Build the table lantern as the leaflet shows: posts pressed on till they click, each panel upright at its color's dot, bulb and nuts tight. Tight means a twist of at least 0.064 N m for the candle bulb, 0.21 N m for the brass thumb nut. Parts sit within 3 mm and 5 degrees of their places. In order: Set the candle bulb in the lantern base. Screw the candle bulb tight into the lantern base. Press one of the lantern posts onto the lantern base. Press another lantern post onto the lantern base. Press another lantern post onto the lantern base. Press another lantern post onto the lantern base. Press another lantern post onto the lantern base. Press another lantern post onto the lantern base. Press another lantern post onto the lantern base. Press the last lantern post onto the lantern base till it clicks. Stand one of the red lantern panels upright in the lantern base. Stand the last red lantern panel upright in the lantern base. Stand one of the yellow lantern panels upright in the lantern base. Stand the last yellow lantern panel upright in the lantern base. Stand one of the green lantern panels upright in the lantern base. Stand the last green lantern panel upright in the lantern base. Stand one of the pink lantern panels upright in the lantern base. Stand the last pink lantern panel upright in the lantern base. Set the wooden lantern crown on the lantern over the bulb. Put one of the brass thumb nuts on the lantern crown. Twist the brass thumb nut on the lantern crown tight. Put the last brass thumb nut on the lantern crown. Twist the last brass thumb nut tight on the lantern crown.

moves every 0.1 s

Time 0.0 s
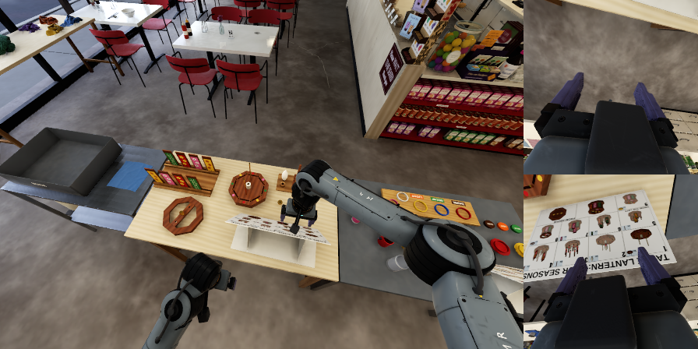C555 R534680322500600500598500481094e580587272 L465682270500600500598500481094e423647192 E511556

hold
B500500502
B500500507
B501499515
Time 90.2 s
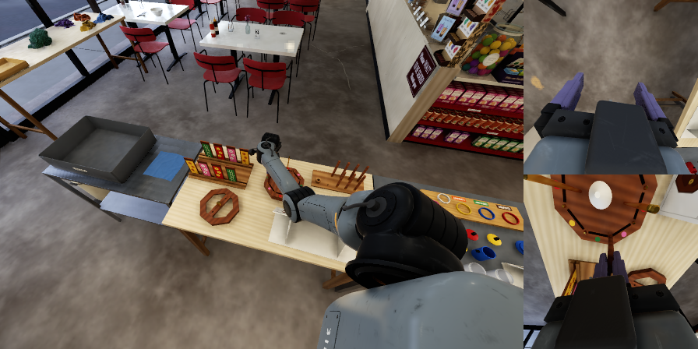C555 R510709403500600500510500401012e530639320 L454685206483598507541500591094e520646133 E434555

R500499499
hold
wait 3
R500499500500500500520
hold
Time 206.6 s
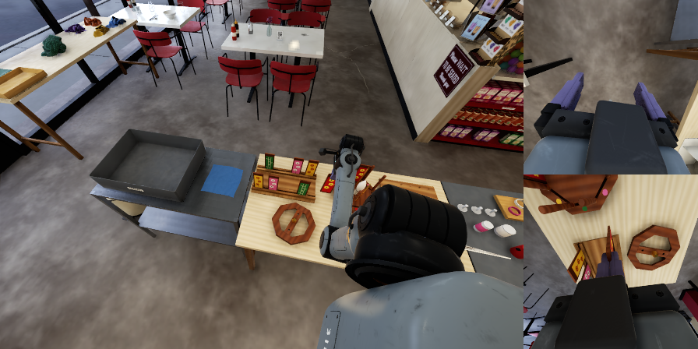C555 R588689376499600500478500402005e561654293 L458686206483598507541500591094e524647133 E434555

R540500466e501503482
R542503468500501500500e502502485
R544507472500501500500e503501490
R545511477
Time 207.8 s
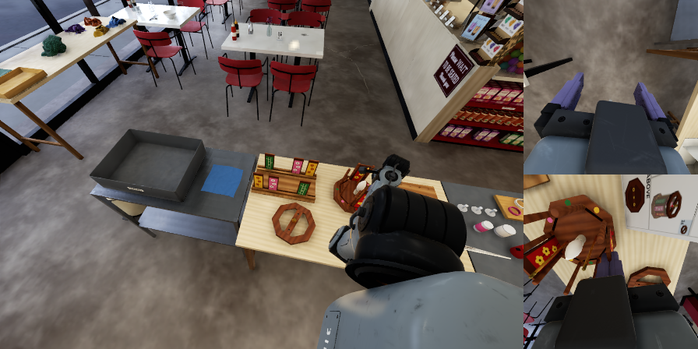C555 R626699361500600500476500403005e568653292 L458686206483598507541500591094e524647133 E434555

R500500504
R501501507500501500500
R501501507
R501503505
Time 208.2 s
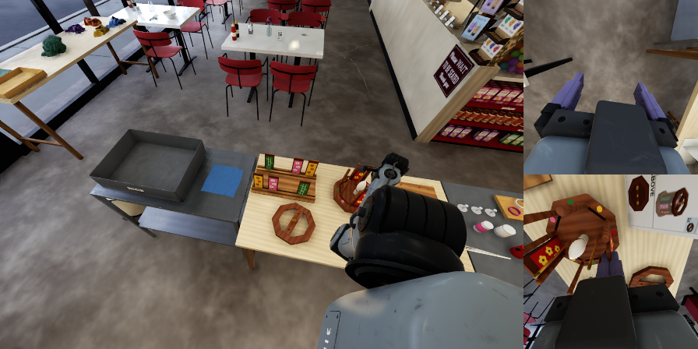C555 R627699364500600500475500403005e569653293 L458686206483598507541500591094e524647133 E434555

R500505502
R500506501
R500509500
R500511500
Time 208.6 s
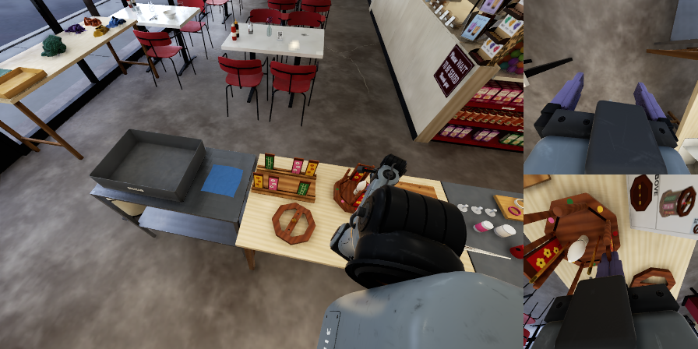C555 R627702364500600500475500403005e570653294 L458686206483598507541500591094e524647133 E434555

R500512500
R500511500
R500506500
hold
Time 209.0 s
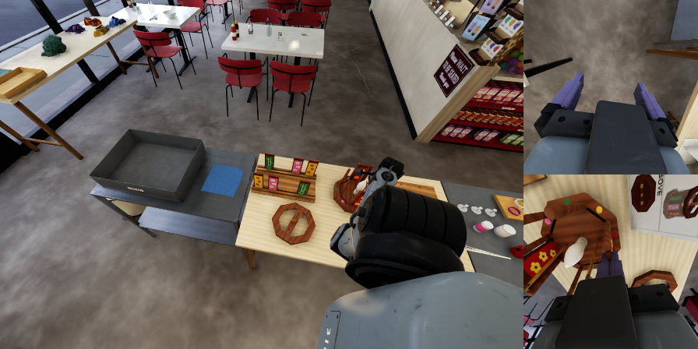C555 R627706364500600500475500403005e570653294 L458686206483598507541500591094e524647133 E434555

hold
R500501500500500500519
hold
hold
hold
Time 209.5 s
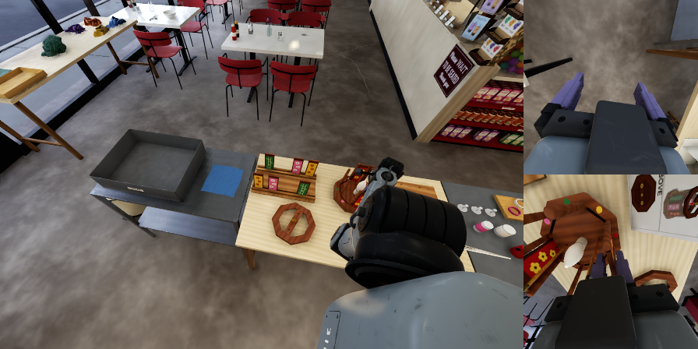C555 R627706364500600500475500403024e570653294 L458686206483598507541500591094e524647133 E434555

hold
hold
hold
hold
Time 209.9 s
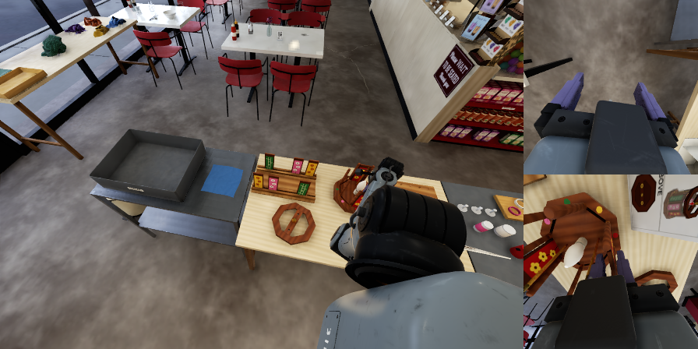C555 R627706364500600500475500403024e570653294 L458686206483598507541500591094e524647133 E434555

R500489500
R499478500
R495478502
R488484504
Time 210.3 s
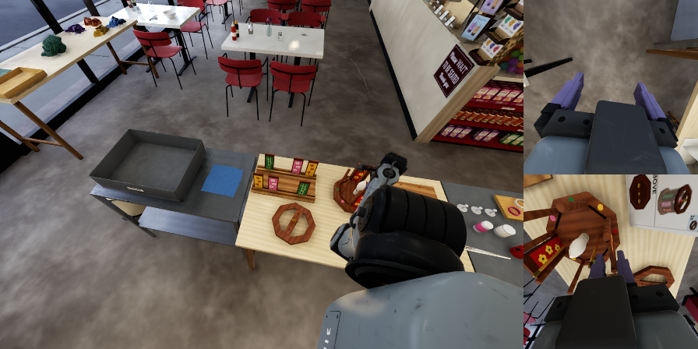C555 R625698365500600500475500403024e569653294 L458686206483598507541500591094e524647133 E434555

R473487508
R460487513
R453487517500499501500
R452487519
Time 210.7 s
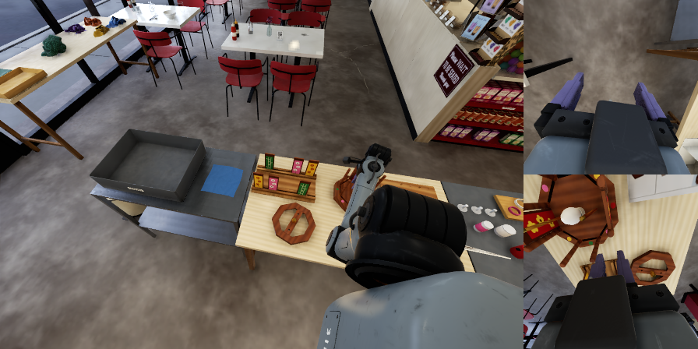C555 R607692371500600500476500403024e566653292 L458686206483598507541500591094e524647133 E434555

R451488519500499500500e490501503
R451489518
R450491519
R451493520500499501500
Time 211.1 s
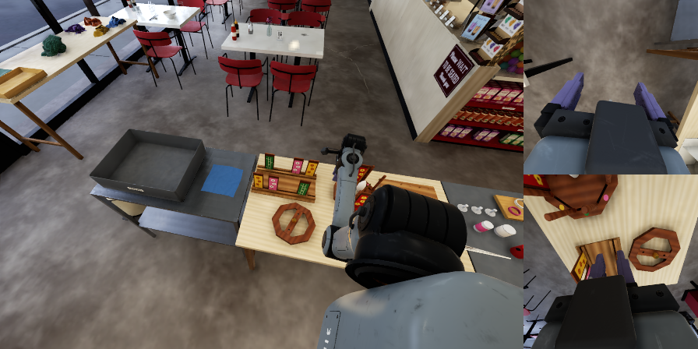C555 R585688379501600500477500403024e563654294 L458686206483598507541500591094e524647133 E434555

R450495520
R449496519
R450499517
R449502516500499500500
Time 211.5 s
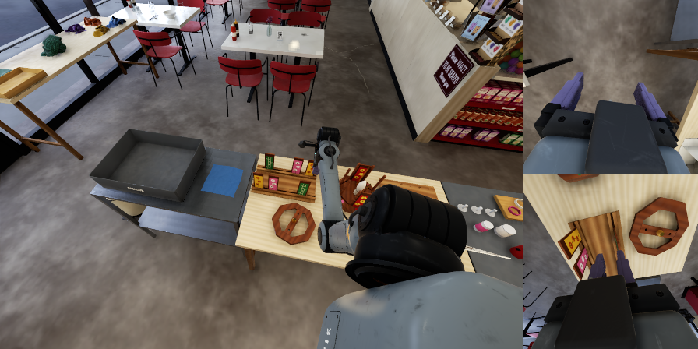C555 R563687387500600500478500402024e560653299 L458686206483598507541500591094e524647133 E434555

R448505515
R448507514
R449508512500499501500
R449510510
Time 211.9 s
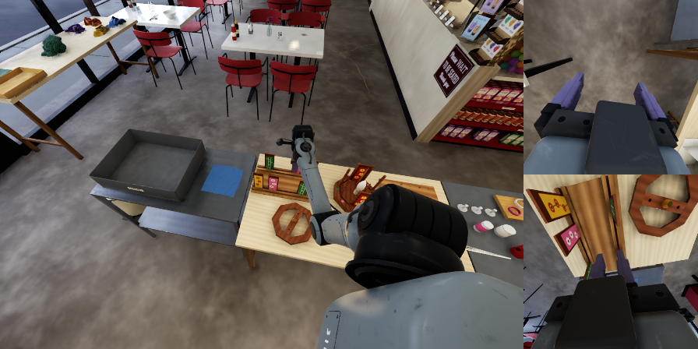C555 R540690393500600499479499402024e554651305 L458686206483598507541500591094e524647133 E434555

R448512508
R448513506501499500500
R448514504
R449515503
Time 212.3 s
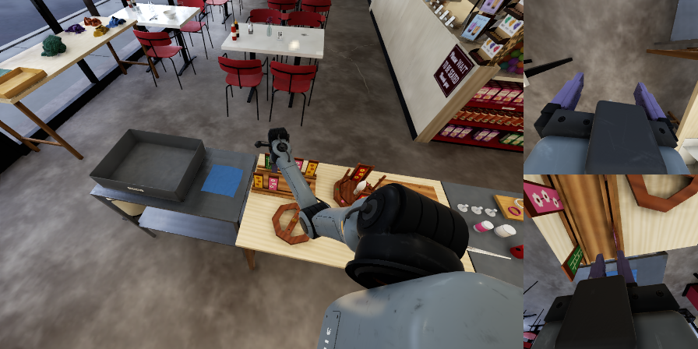C555 R516697396501600500480500402024e546648310 L458686206483598507541500591094e524647133 E434555

R451514503
R455513502
R469513501500499501500
R483515500
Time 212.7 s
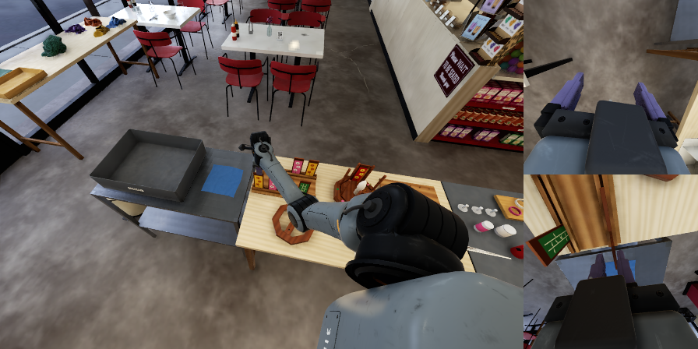C555 R500703397500600499481500402024e537644314 L458686206483598507541500591094e524647133 E434555

R494519499
R498521499
R500514500
R501504500
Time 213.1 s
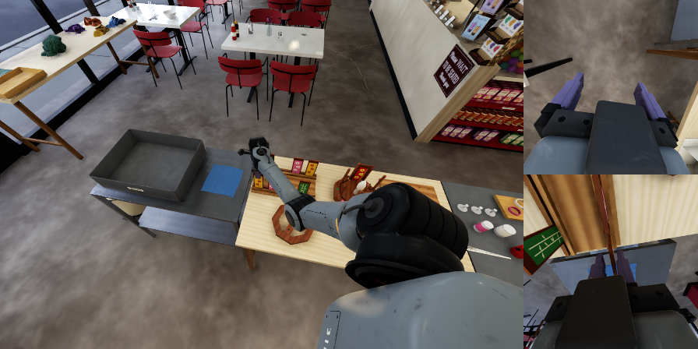C555 R499710396500600499481499402024e535644315 L458686206483598507541500591094e524647133 E434555

hold
hold
R500500500500500500476
hold
hold
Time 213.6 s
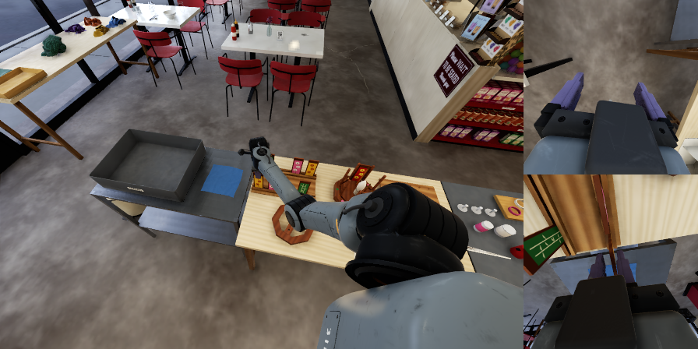C555 R499709396500600500481500402018e535644315 L458686206483598507541500591094e524647133 E434555

hold
hold
hold
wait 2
R500491500
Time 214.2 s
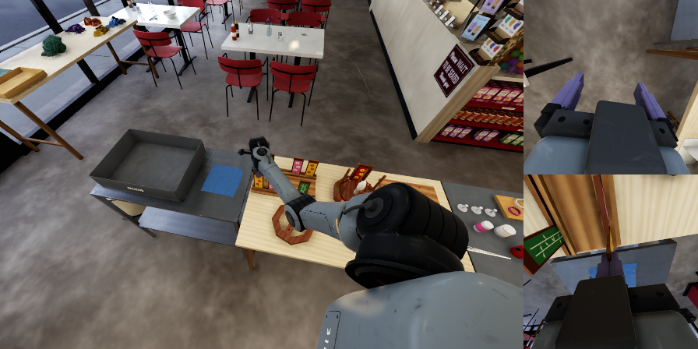C555 R499709396500600500481500402005e535644315 L458686206483598507541500591094e524647133 E434555

R501482501
R506483503500500500500
R514487506
R527491511500496500500
